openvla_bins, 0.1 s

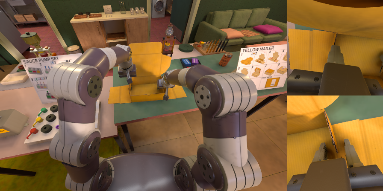R 124 -58 714, -4 12 99, 100 -7 5, 43. L -86 -94 669, 2 41 91, 100 -6 0, 0. Base. Head 0 49. Camera 528, -1 -65 -76

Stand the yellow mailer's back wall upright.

128 128 128 128 127 128 23 128 128 128 128 128 128 1 128 128 128 128 128
